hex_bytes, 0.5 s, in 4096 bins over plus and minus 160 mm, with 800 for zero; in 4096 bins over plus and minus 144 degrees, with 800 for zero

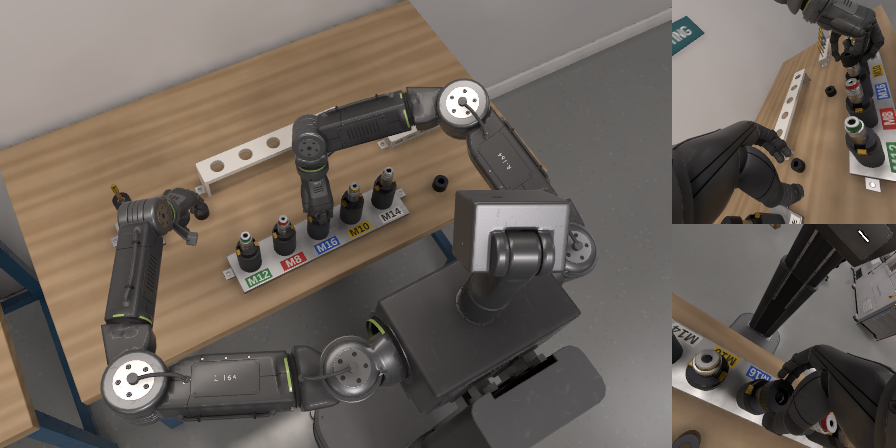R 19 1129 626, -9 96 28, 29 29 -91, 43, tips 12 11 104, 20 67 106, 5 67 105, -8 34 55, -18 33 50. L -246 1082 553, 0 100 0, -28 0 -96, 35, tips 12 -16 105, 20 -62 105, 6 -63 105, -8 -34 56, -18 -33 50. Base. Camera 1284, 4 89 45, 100 -5 0

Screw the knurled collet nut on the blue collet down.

8008008008017FD7FE96380183B8008017C18008007BF80080080080080080080080080080080080080092C800800800800800800800800800800800800800800800800800800
